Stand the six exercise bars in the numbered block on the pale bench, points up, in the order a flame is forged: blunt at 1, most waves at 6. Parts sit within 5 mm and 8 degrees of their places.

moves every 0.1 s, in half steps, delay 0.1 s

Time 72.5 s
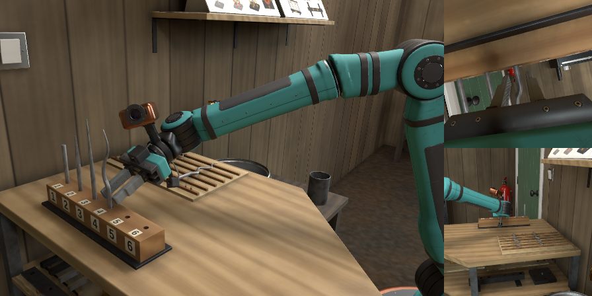C519 R443591421441542431576499435036

R553462575465552458500
R550466577461564452500
R544472572457568447500
R540478567458570449500
R534482562458566451500
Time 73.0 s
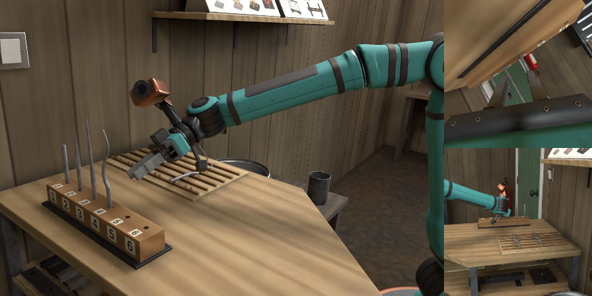C519 R452585436431545443545465418036

R531488557462564453500
R528492554463560455500
R526494550464558457500
R526496550464558457500
R525498549467556457500
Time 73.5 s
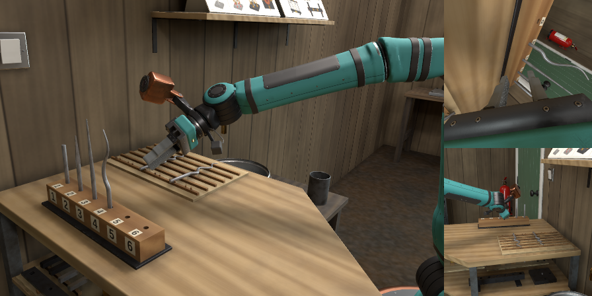C519 R458583447427556460492436424036

R525500549466556456500
R525500549466558456500
R527504552462560453500
R528508554461564452500
R531512557458566449500
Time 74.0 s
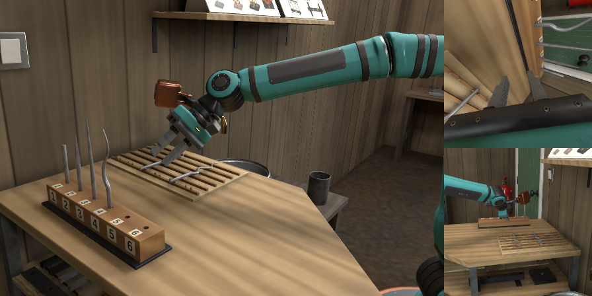C519 R463583457433569473446429454036

R530514560457570447500
R533520560455572444500
R534524562455574444500
R535530563454574442500
R536534561455572444500
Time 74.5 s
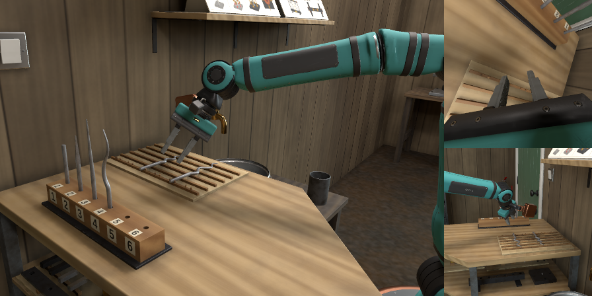C519 R469587469449583477414450509036

R535538556457566447500
R532542551461558452500
R525540541468546462500
R518538529478534472500
R512526516487520482500
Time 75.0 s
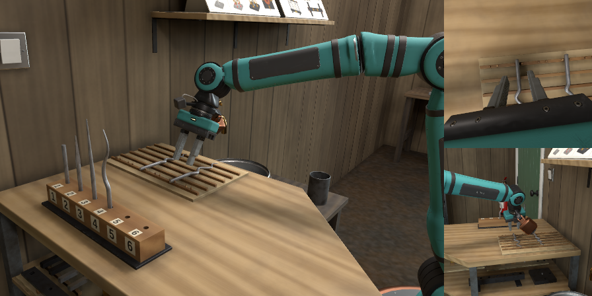C519 R475594480469590470419490557036

hold
hold
hold
hold
hold
hold
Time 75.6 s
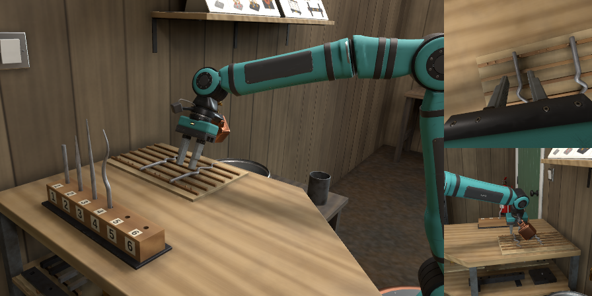C519 R477598482473591468423500564036

R500498497
hold
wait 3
R503512500
R503526500
R503538500498500501500
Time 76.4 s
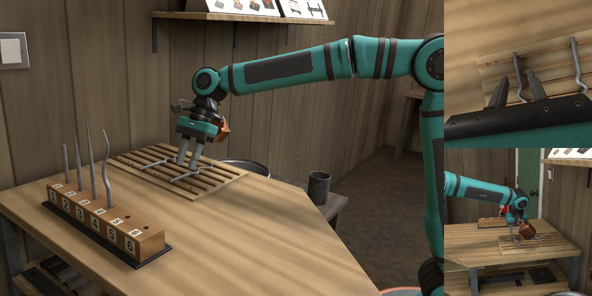C519 R476598482473591468423500564036

R503538500
R503530500
R503520500
hold
R502504499
